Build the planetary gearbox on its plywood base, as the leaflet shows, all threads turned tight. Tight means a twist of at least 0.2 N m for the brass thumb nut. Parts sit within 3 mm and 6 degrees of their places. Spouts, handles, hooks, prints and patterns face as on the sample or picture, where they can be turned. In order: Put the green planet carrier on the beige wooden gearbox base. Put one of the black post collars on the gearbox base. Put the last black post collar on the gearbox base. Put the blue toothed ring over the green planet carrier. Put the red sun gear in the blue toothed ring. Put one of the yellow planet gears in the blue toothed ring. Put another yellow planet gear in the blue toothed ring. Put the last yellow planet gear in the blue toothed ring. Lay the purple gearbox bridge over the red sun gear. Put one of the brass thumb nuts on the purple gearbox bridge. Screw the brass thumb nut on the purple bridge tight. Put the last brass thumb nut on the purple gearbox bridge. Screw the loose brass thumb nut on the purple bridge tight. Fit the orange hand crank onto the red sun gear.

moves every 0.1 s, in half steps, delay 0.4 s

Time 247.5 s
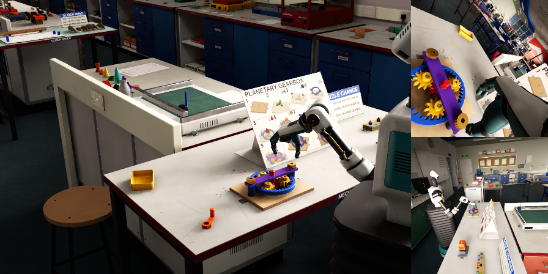C523 R566691667492597522408484535058t515507624i524578625m506581626r490540566l479539559e637700611

R494492500t500503500i500498500m500497500
Rt501512498i499495499m500494499r500500498l500501498
Rt500503500i500499500m500498500r500500499l500500501
R501498496t500499500i500502500m500502500r500500501
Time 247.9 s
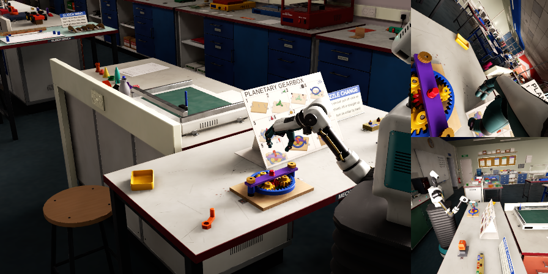C523 R561687669485593532407476527046t515515624i524575625m506576625r490540566l479539559e635700609

Rr500500501
hold
Ri500501500
R501498496
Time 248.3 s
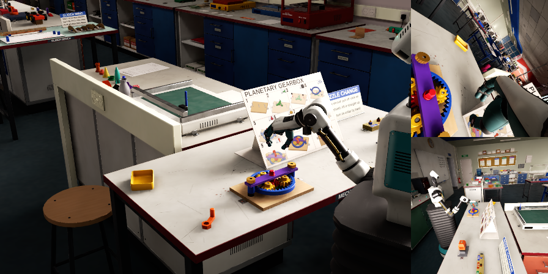C523 R561687669485593533407475527036t515522624i523572625m506572625r490540565l478539559e634700609

hold
hold
hold
B500503502
B501513506
